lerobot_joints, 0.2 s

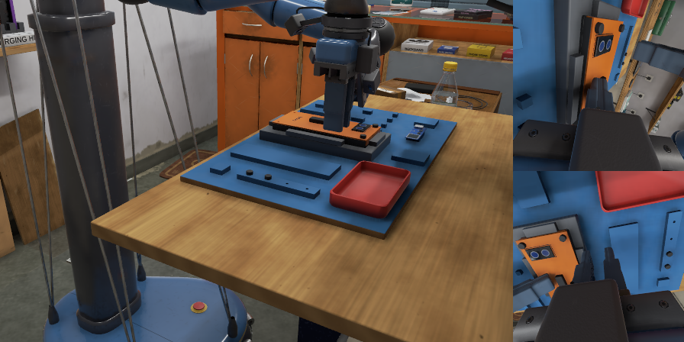R joints -17 19 81 0 -101 17, 531 -77 77, 0 -1 -100, 0 -100 1, 18. L joints 1 10 68 61 -85 -11, 486 27 52, 1 -87 -49, -1 -49 87, 0. Torso joints 845. Base. Camera 771 -738 296, -45 79 -40, 86 50 2
{"right_j1.pos": -17.1, "right_j2.pos": 19.3, "right_j3.pos": 81.1, "right_j4.pos": -0.3, "right_j5.pos": -100.6, "right_j6.pos": 17.0, "right_grip.pos": 20, "left_j1.pos": 0.9, "left_j2.pos": 10.5, "left_j3.pos": 68.2, "left_j4.pos": 61.4, "left_j5.pos": -85.1, "left_j6.pos": -10.7, "left_grip.pos": 0, "t1.pos": 845.0, "forward.pos": 0.0, "left.pos": 0.0, "turn_left.pos": 0.0}

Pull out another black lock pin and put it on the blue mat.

{"right_j1.pos": -21.6, "right_j2.pos": 24.3, "right_j3.pos": 73.4, "right_j4.pos": 0.0, "right_j5.pos": -97.9, "right_j6.pos": 21.4, "right_grip.pos": 20, "left_j1.pos": 0.6, "left_j2.pos": 10.6, "left_j3.pos": 67.3, "left_j4.pos": 60.5, "left_j5.pos": -84.4, "left_j6.pos": -10.7, "left_grip.pos": 0, "t1.pos": 844.5, "forward.pos": -0.1, "left.pos": 0.0, "turn_left.pos": 0.0}
